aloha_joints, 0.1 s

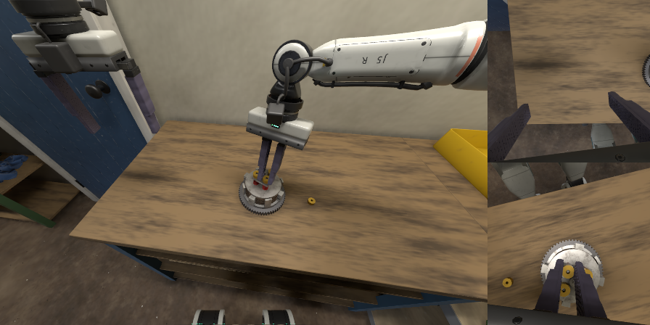R joints 112 24 -107 93 -59 81 94, 423 -60 122, -17 10 -98, 51 86 0, 18. L joints 139 42 -125 90 -56 93 -143, 463 269 252, 0 0 -100, 0 -100 0, 128. Torso joints 306. Base. Head 0 46. Camera 151 0 456, 70 0 -72, 0 -100 0
[2.433, 0.739, -2.180, 1.572, -0.975, 1.617, -2.488, 1.00, 1.952, 0.411, -1.868, 1.623, -1.027, 1.406, 1.634, 0.14, 0.306, 0.000, 0.000, 0.000, -0.001, 0.799]

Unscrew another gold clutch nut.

[2.434, 0.739, -2.180, 1.571, -0.974, 1.618, -2.489, 1.00, 1.906, 0.348, -1.815, 1.557, -1.071, 1.535, 1.143, 0.00, 0.306, 0.000, 0.000, 0.000, -0.001, 0.796]
